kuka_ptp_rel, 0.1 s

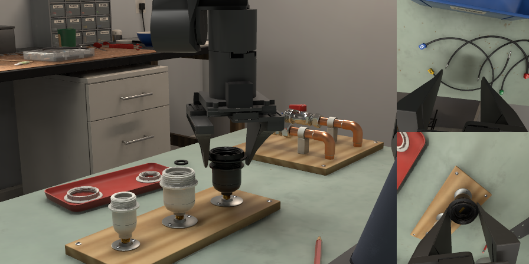R joints 27 -6 121 65 90 -112, 306 -219 73, 0 0 -100, -66 -76 0, 53. L joints 1 27 73 82 89 -3, 399 296 113, -4 -1 -100, 6 100 -1, 75. Camera -159 357 288, 65 -73 -24, -75 -66 -2

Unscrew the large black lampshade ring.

R: PTP_REL {A1 0.01, A2 0.01, A3 -0.01, A4 -0.01, A5 -0.01, A6 0.90}
R: GRIP(68.0)
